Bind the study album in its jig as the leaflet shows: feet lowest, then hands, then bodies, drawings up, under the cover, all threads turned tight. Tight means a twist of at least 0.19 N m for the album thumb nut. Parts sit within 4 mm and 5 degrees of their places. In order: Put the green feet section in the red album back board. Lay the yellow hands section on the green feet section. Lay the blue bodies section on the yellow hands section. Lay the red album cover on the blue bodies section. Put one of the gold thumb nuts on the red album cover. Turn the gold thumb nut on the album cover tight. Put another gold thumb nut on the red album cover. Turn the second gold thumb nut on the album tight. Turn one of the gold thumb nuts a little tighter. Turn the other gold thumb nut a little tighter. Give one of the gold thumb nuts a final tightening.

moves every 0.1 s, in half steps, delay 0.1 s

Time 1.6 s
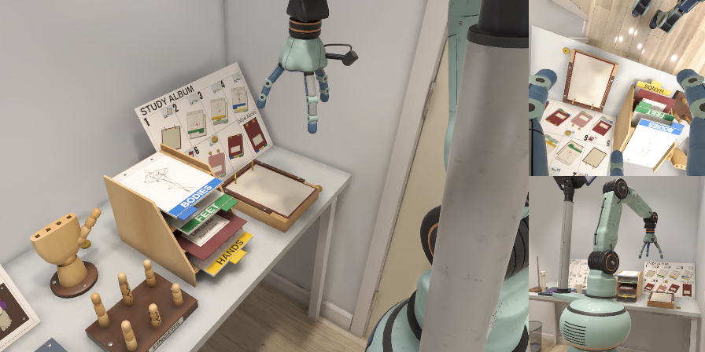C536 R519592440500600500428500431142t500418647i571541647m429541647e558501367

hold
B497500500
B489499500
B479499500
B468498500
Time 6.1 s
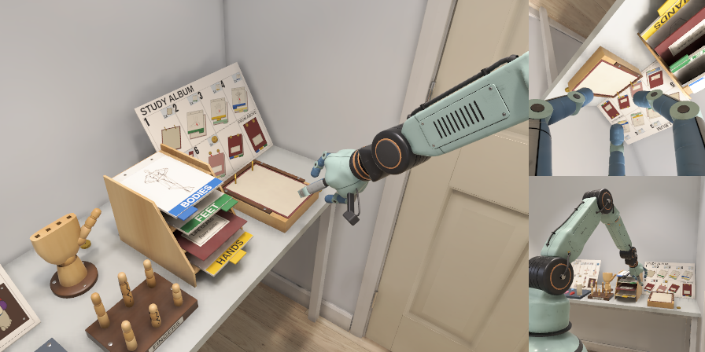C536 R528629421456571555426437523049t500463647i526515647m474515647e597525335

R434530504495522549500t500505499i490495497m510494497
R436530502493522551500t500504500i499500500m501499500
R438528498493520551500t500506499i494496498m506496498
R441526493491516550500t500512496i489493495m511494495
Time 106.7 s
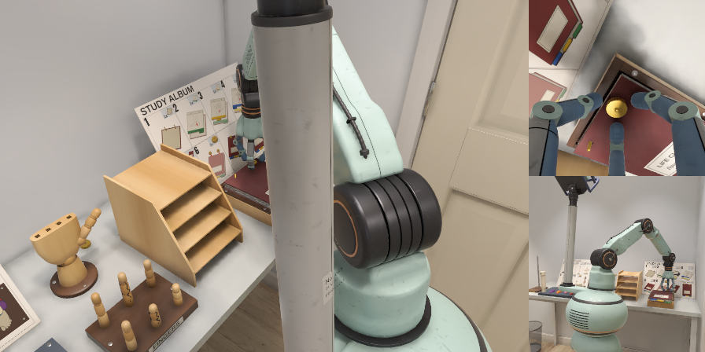C536 R494661494500600500582500443040t500472646i524514646m476514647e512543429

R500464500
R500448500500492500500
R500436500500480500500
R500416500500470500500
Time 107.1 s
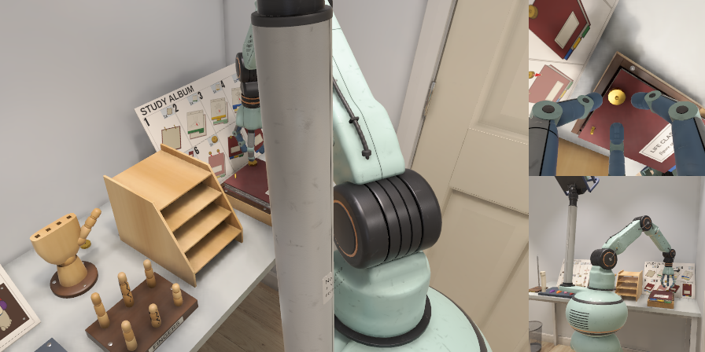C536 R494652494500600500584500446040t500472646i524514646m476514647e513539427

R497398497499460498500
R487392490499442498500
R474402482500426500500
R454422471500408500500
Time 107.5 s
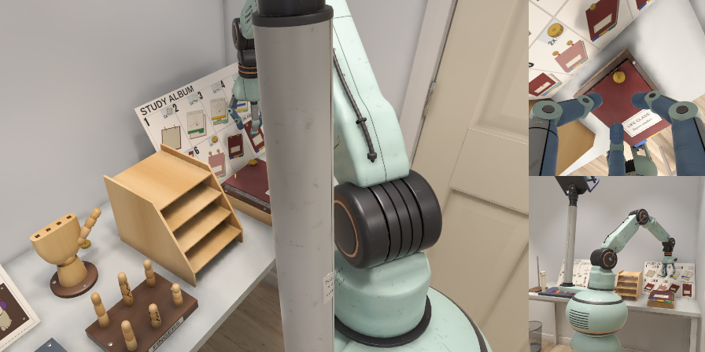C536 R492630493500600500598500481040t500472646i524514646m476514647e515529420

R438450458499396498500
R427474452499390498500
R422490449498388501500
R420498447498388501500
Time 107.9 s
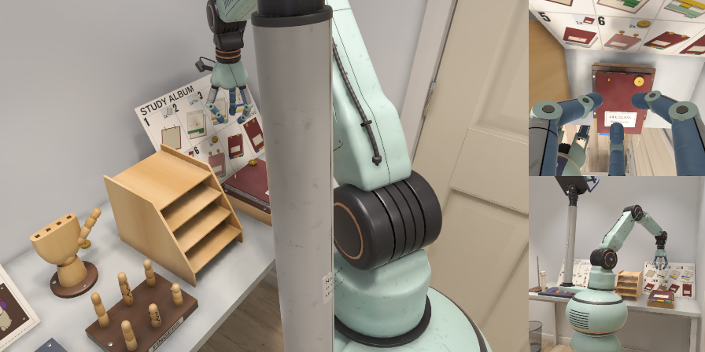C536 R478621484501600501583499556040t500472646i524514646m476514647e511523411

R419500449498388501500
R419500449500390500500
R419500446500388500500
R419500446498388501500
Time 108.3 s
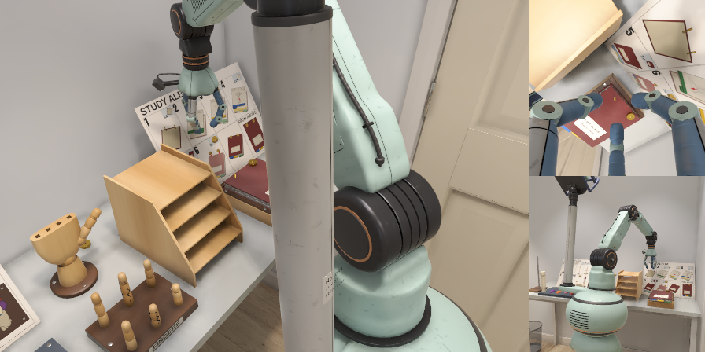C536 R460621472500600501512499599040t500472646i524514646m476514647e505522406

R420500447498388501500
R419502449498390501500
R420502447500390500500
R419500446500388500500
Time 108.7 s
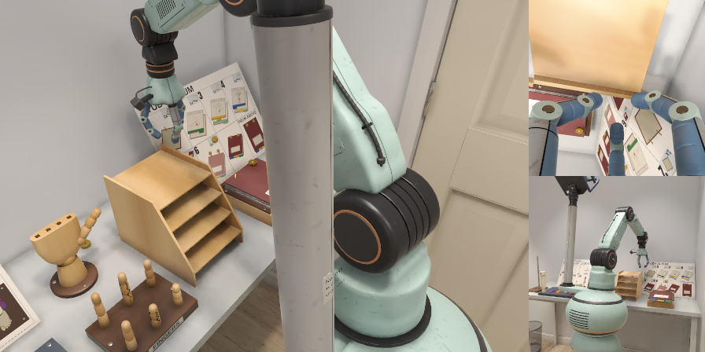C536 R443621460500600500434500575040t500472646i524514646m476514647e498523402

R417498447498388501500
R419500449498388501500
R420500447498388501500
R419500446500388500500
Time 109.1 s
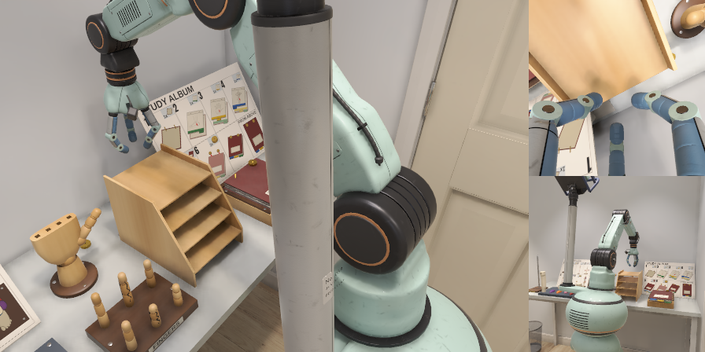C536 R425621449500600500400500499040t500472646i524514646m476514647e490526398

R417500447501388502500
R420502447498388501500
R422506449498390501500
R423522450500390503500
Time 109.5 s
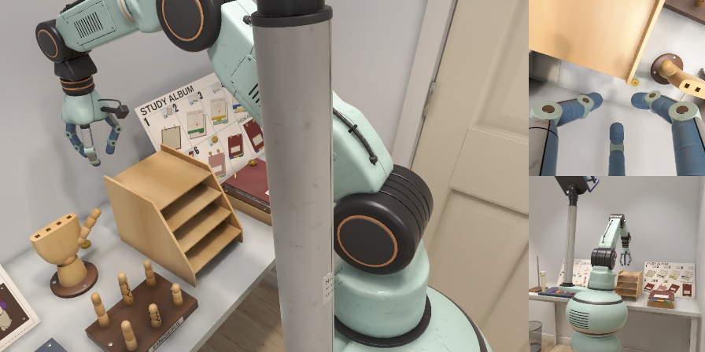C536 R407621437500600500435500424040t500472646i524514646m476514647e480533395

R430542455501390502500
R447568466500406500500
R465592478498424501500
R484608490500444503500
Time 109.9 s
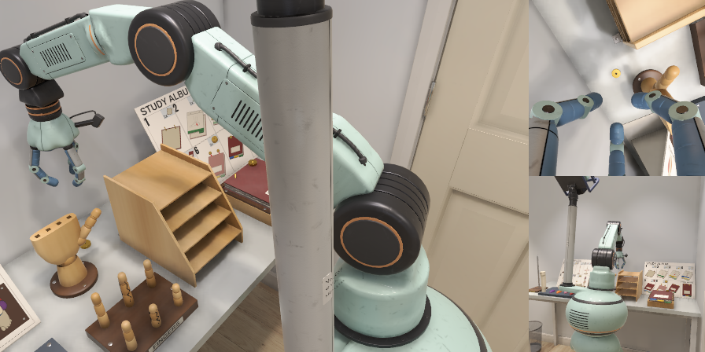C536 R393632428501600499505499400040t500472646i524514646m476514647e470544392

R496610498501458502500
R500606500501466502500
R500602500501470502500
R501580502500480500500
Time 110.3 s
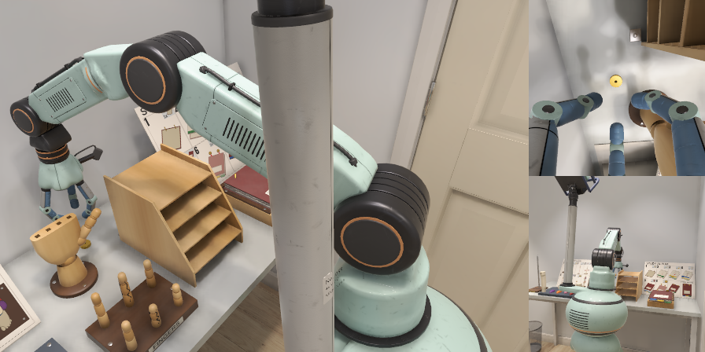C536 R392656427501600500536499407040t500472646i524514646m476514647e464555394

R501556502498488501500
R500530500
hold
hold
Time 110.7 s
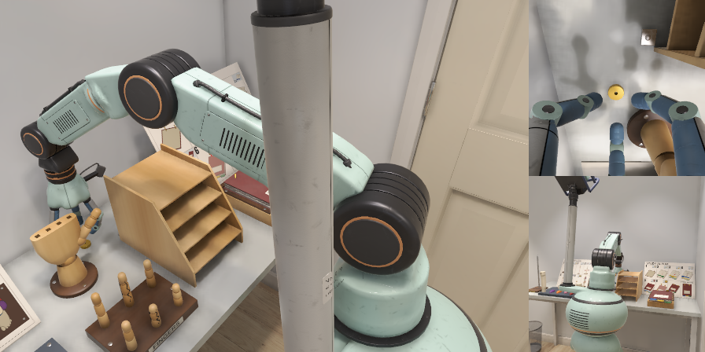C536 R392667427500600499544499410040t500472646i524514646m476514647e462562395

hold
R498520501
R498540501503502500500
R500544500
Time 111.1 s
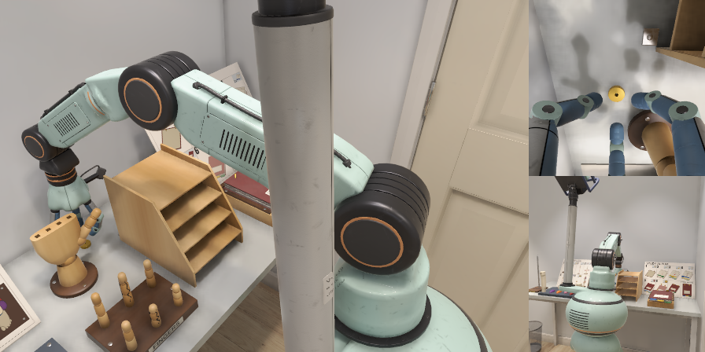C536 R392670427500600499544499410040t500472646i524514646m476514647e461563395

R499536498
R500532500
R498526501
R500516500
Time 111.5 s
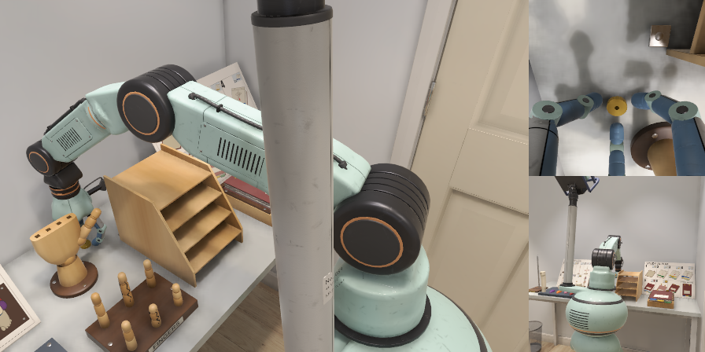C536 R392677427500600500543500410040t500472646i524514646m476514647e460569395

hold
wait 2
Rt500504500i497498500m504498500
hold
Rt500504500
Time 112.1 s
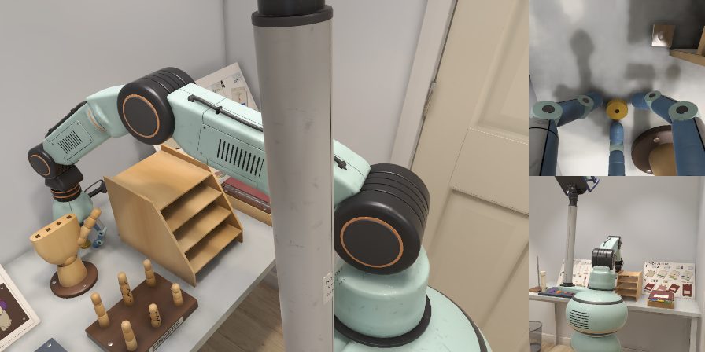C536 R392678427500600500543500410039t500473646i523514646m476513646e459570396

Rt500504500i497498500m504498500
Rt500504501i497498501
Rt500504501m503498501
Rt500504500i497498500m504498500
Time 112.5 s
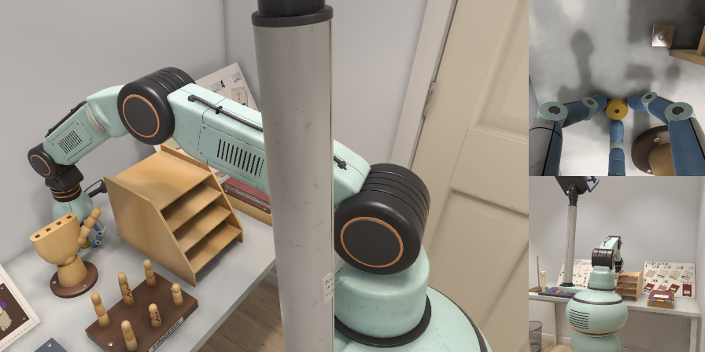C536 R392678427500600500543500410029t500478646i520512646m480511646e459570396

Rt500506500i496497500m504498500
Rt500506500i495497500m505498500
Rt500501500i499499500m501499500
Rt500504497i495497497m505496497
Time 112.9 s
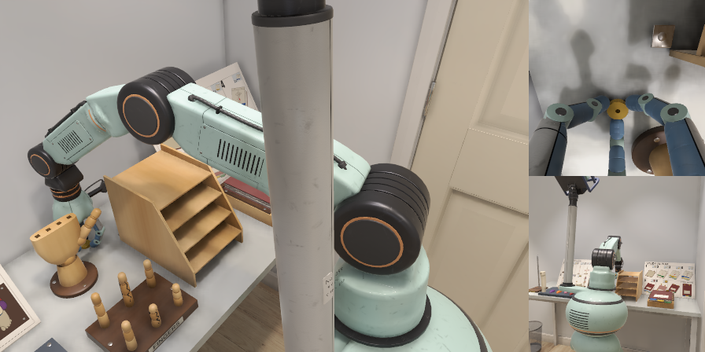C536 R392678427500600501543501410023t500482648i518510647m483510647e459570396

Rt500507496i491494495m509494495
Rt500509495i488494494m512493494
R500502500i489494495m511494495
R500496500m510494495
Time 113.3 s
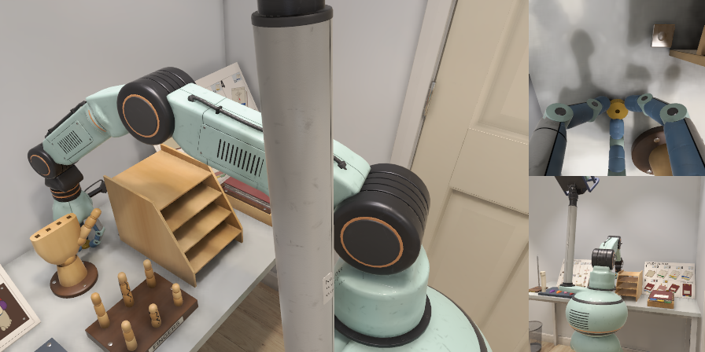C536 R392678427500600501543500410021t500482646i517509646m484509646e459570396

R500484500
R500474500
R500470500
R500458500
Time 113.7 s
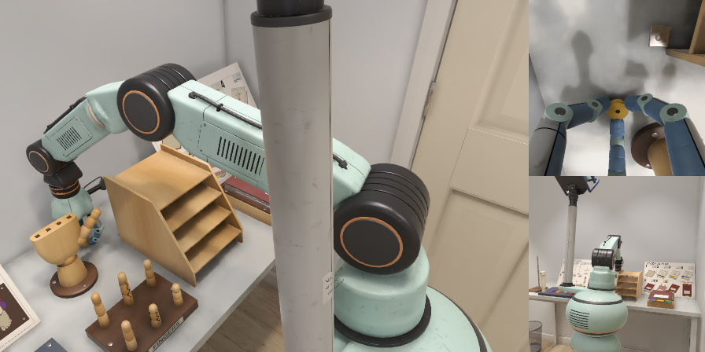C536 R392675427500600501543500410021t500483646i517509646m484509646e460568395

R500438500
R502420499
R500402500
R500394500500502500500
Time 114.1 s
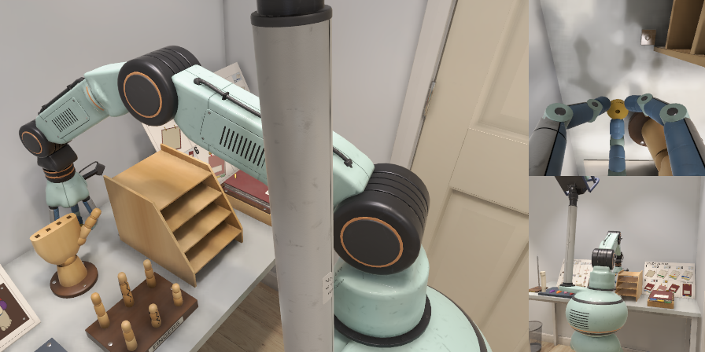C536 R392663427500600501543501410021t500483646i517509646m484509646e462559394

R502392499
R503392500
R504392502499502498500
R516400510
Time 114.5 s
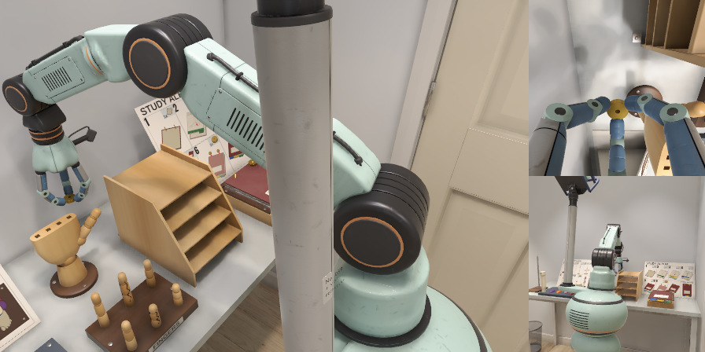C536 R392639427499600501542501409021t500483646i517509646m484509646e467547392

R538410523500504500500
R561434534500506500500
R580460544499506498500
R591482551499508498500
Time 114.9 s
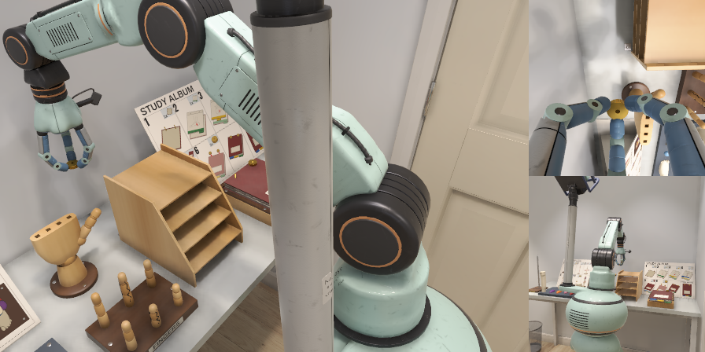C536 R400620432499600501539501408021t500483646i517509646m484509646e476536392

R594494554500508500500
R594500551502508499500t500508497i489495495m510493495
R594500551500508497500
R593500552499506498500
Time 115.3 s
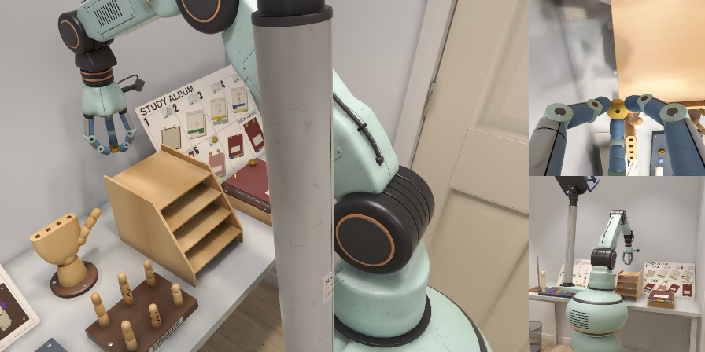C536 R420617443499600501534501406021t500483646i517509646m484509646e488525395

R594500554500506500500
R594500554502508499500
R593500552500508497500
R593500552499508498500
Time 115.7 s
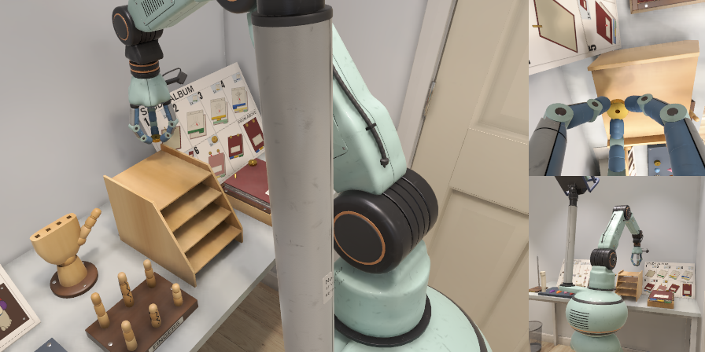C536 R441618455499600500528501404021t500483646i516510646m484509646e498520398

R593500552500508500500
R594500551502508499500
R594502551502506499500
R591514551502506499500
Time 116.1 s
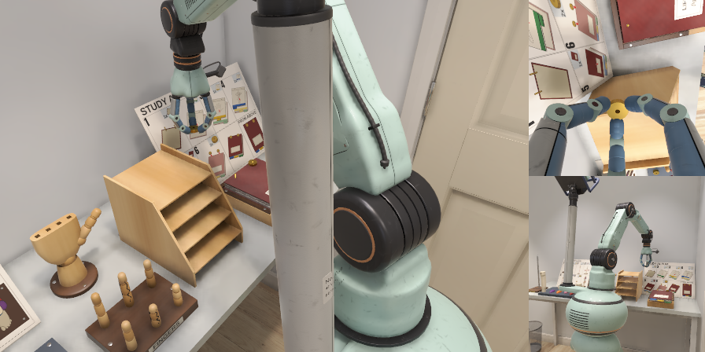C536 R462617466499600500523500403021t500483646i516510646m484509646e506518401

R584534549502508499500
R567562538500508497500
R538586523
R515598511500504500500
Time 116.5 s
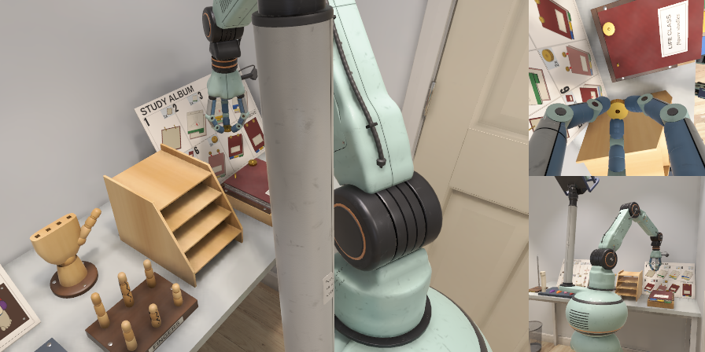C536 R480625476500600500517500402021t500483646i516510646m484509646e511520407

R504600502
R500584500
R500562500
R500538500
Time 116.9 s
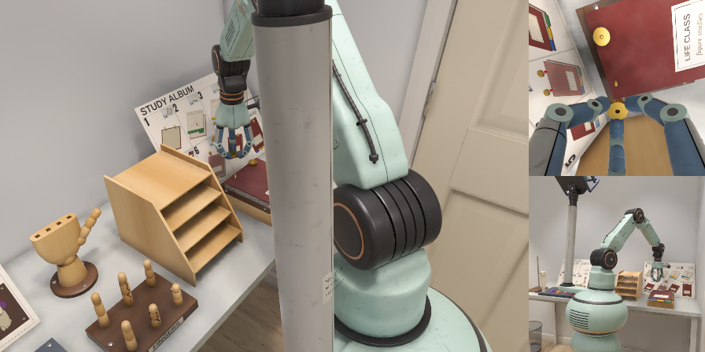C536 R482646478500600500516500401021t500483646i516510646m484509646e509528415

R499516498
hold
hold
hold
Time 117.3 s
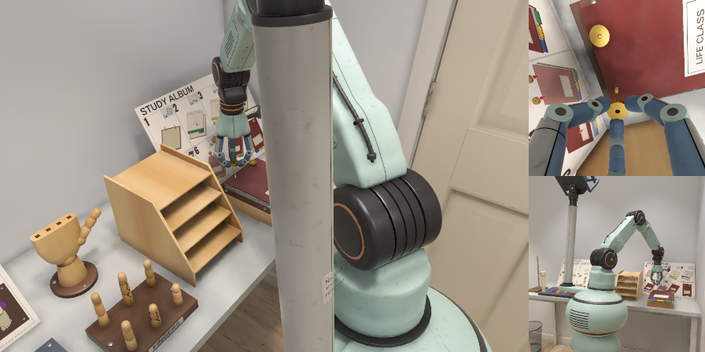C536 R482651478500600500516500401021t500483646i516510646m484509646e508530417

R503518503
R504534505
R502536506
R501528504
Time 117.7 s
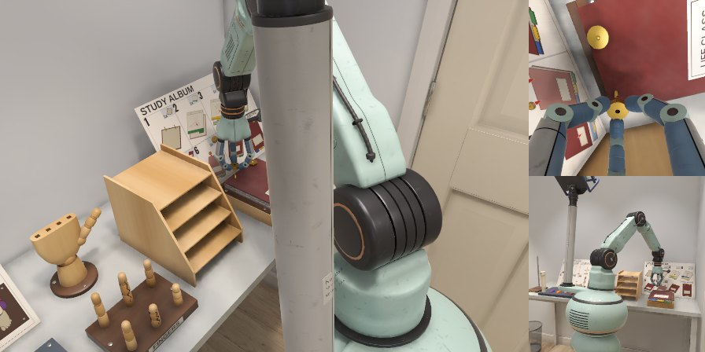C536 R482654478500600500516500401021t500483646i516510646m484509646e507532419

R501520502
R500512500
R500506500
hold
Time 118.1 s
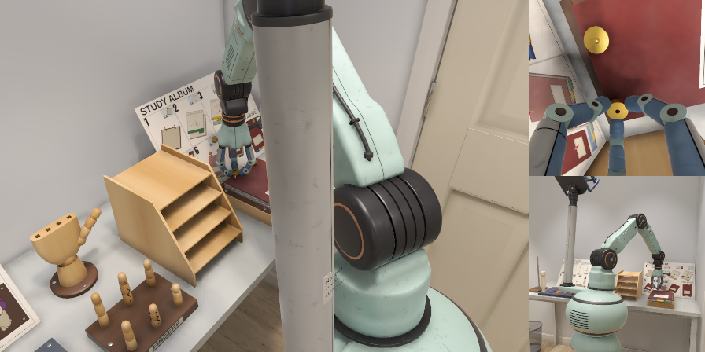C536 R482659479500600500516500401021t500483646i516510646m484509646e506535421

hold
R500504500
R500508500
R500508500
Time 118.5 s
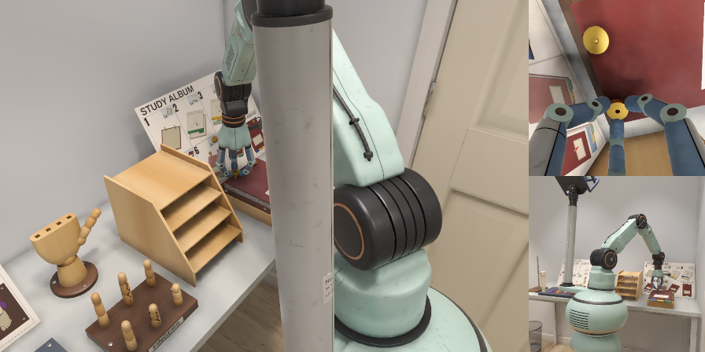C536 R482660479500600500516500401021t500483646i516510646m484509646e506535421

R500506500502508499500
R500504500502548499500
R500502500500590500500
R500500500500608500500
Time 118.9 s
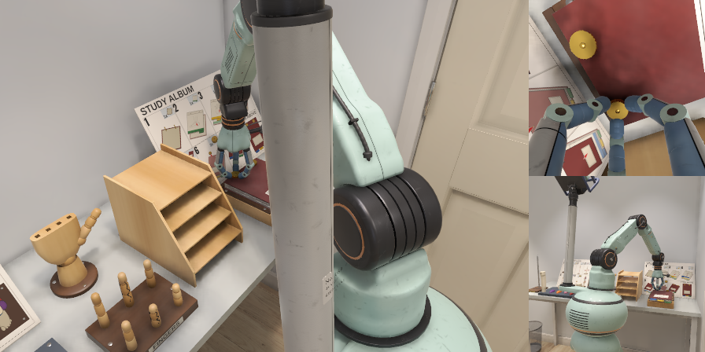C536 R482661479501600501491501400021t500483646i516510646m484509646e506536422

R501500502500612500500
R501500502500612500500
R502500499500612500500
R502500499500614500500
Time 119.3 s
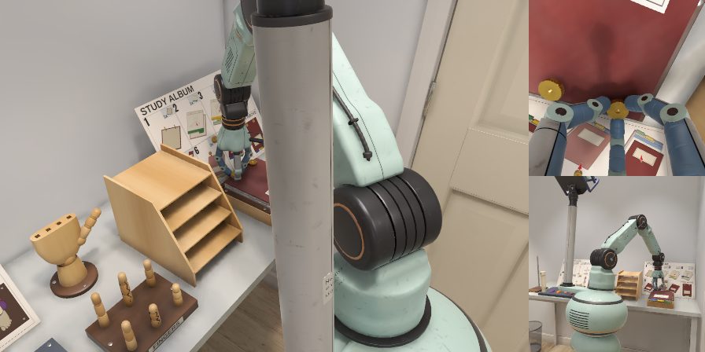C536 R483661479501600500420501441021t500483646i517510646m484510646e506536422

R500500500500614500500t500507497m510492494
R500500500500612500500
R500500500500614500500
R502500499500614500500
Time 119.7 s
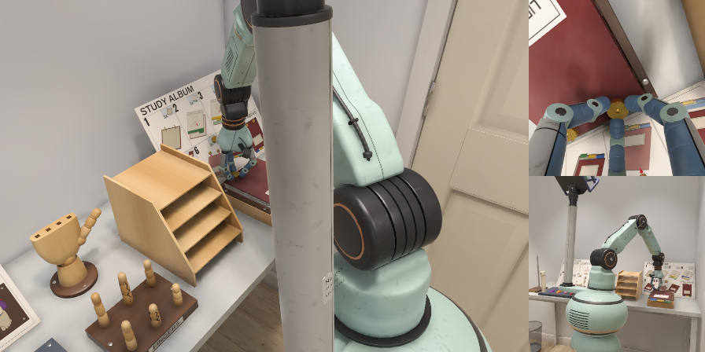C536 R483662478501600500403501522021t500483646i517509646m484509646e506536422

R502500499500612500500
R502500499498612501500
R500500500498612501500
R500500500500612500500
